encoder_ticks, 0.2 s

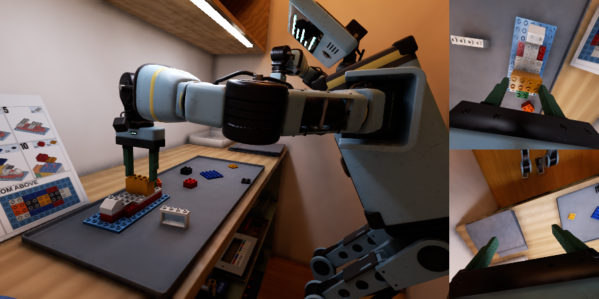R joints 152 46 -90 113 -59 102 -110, 401 -201 1126, -1 0 -100, 0 100 0, 110. L joints 114 63 -80 78 86 -96 -68, 545 490 927, -1 1 -100, 99 13 -1, 62. Torso joints 386. Camera 115 890 1125, 43 -87 -22, -89 -46 6
3774,2575,1021,3337,1380,3212,801,110,3348,2770,1132,2941,3032,958,1274,62,386

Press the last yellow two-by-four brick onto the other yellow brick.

3774,2575,1021,3337,1380,3212,801,110,3352,2768,1135,2939,3032,952,1268,72,386
